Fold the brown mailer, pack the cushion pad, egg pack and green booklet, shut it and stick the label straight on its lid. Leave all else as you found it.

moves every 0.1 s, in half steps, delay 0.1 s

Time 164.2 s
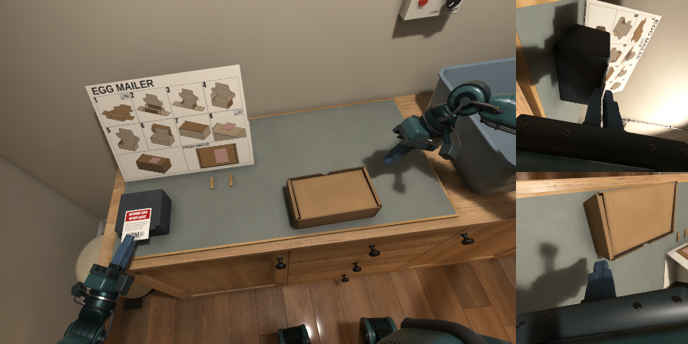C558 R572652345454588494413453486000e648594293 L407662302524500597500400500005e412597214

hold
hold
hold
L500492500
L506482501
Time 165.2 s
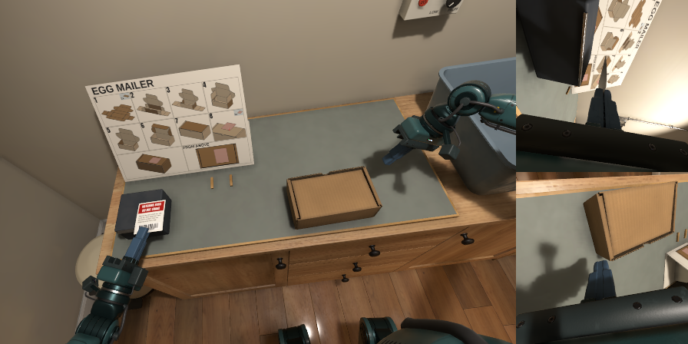C558 R572652345454588494413453486000e648594293 L426651305523502597499400503000e413592203

L615488515496500499500
L615490515496500499500
L617494516494500499500
L615496515
L617498516496500501500
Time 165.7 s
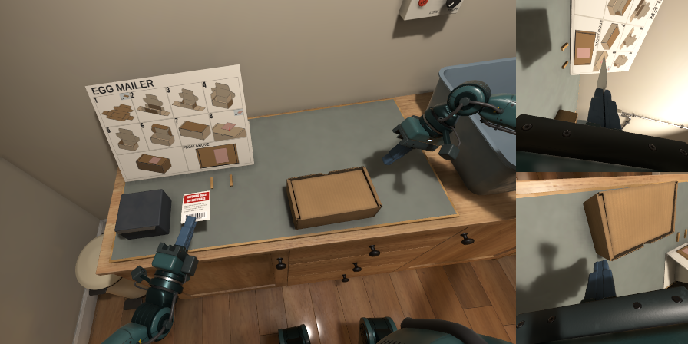C558 R572652345454588494413453486000e648594293 L453649308523506597499400506000e412593207

L615498515496500501500
L615498515494500499500
L615500515494500499500e515544605
L615502515494498499500e525548619
L615502515e538550627
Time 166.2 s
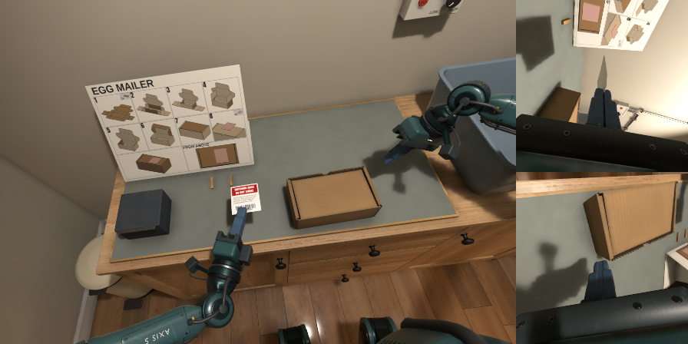C558 R572652345454588494413453486000e648594293 L483648313522510597498401510000e413602228

L617502516496500499500
L617502516494500499500
L615504515494500499500
L615508515494500499500e594552603
L611512515e600548590
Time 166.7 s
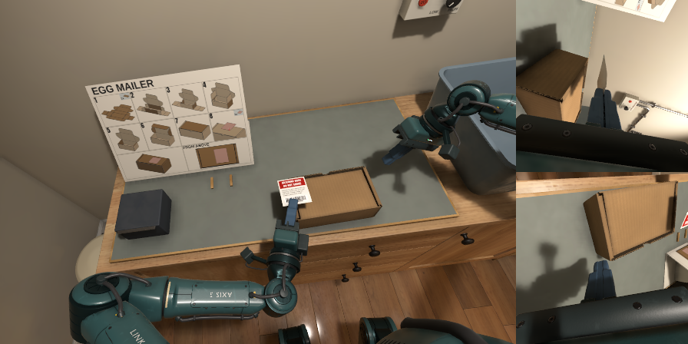C558 R572652345454588494413453486000e648594293 L517650317522515596498401515000e432620264

L593516512496500499500
L570522508
L538516504
L514506502500500500500
L500500500
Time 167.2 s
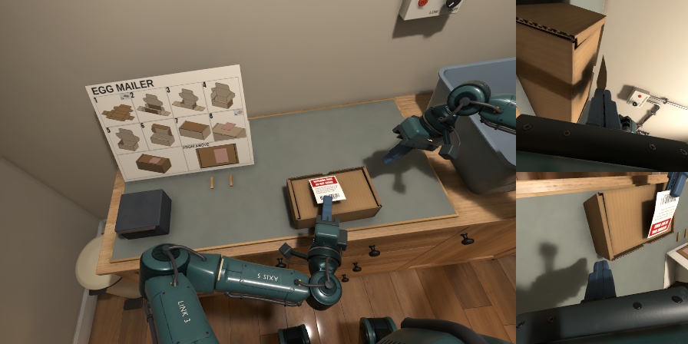C558 R572652345454588494413453486000e648594293 L532653319522516596498401517000e447627274

hold
hold
hold
R459500488502500488500 L498508498
R416502477502500476500 L496518497500502500500
R391502470504500470500 L496522497
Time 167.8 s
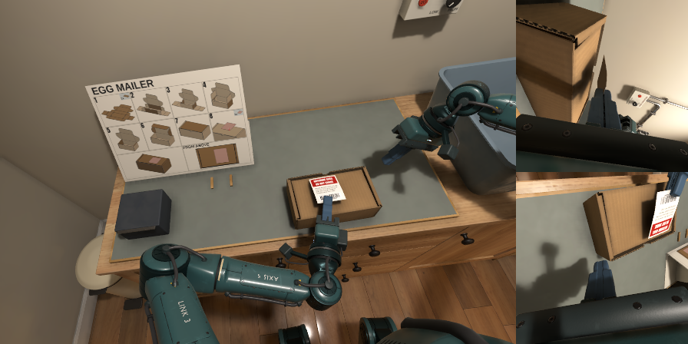C558 R566652344458591494411458486000e642592297 L532654319522516596498401517000e446628273

R395506470505502468500 L498520500
R399508471504502470500 L502516498
R399516475504500472500e380476533 L500512500
R407534476504500474500
R420546478504500476500
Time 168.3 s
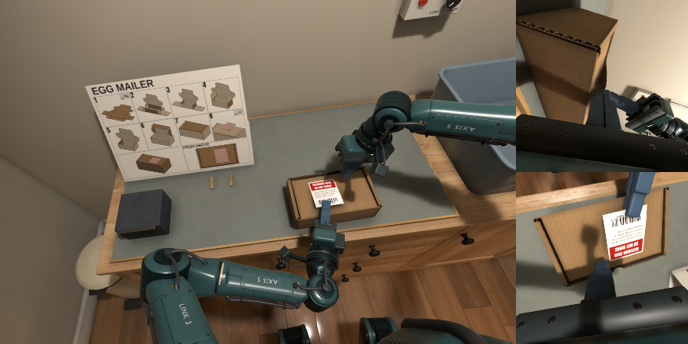C558 R539654336483599498403483485000e612586306 L531658319522516596498401517000e447629272

R452546485
R482534495501500496500
R500522502
R500522500
R500522500500500500500
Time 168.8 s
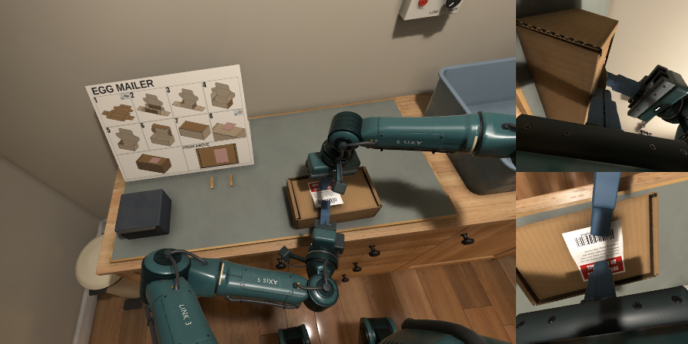C558 R530661334492600499401492486000e603589307 L531658319522516596498402517000e447629272

hold
hold
L500496500500500500509
hold
R500522500 L500498500
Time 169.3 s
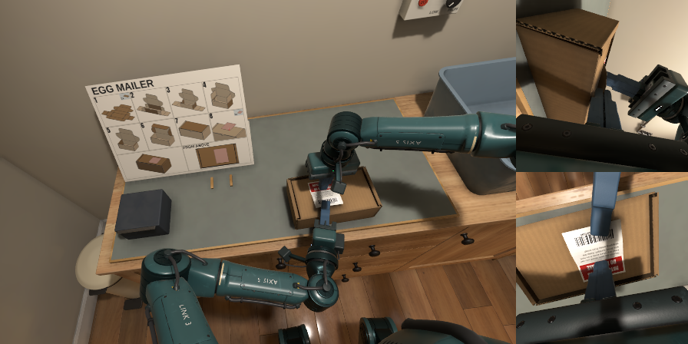C558 R530661334492600499401492486000e603589307 L531658319522516596498401517008e447629272

L500500498
L500500490e500498502
L495498481e496498499
L489494466e491502493
L486492455
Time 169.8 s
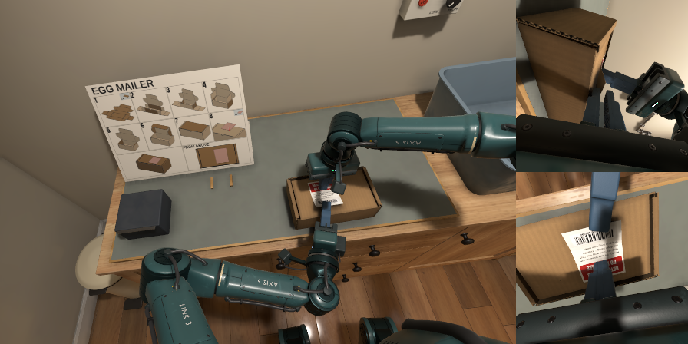C558 R530661334492600499401492486000e603589307 L531657316522516596498401517009e446629272

L491494468
L496498489
hold
hold
hold
hold
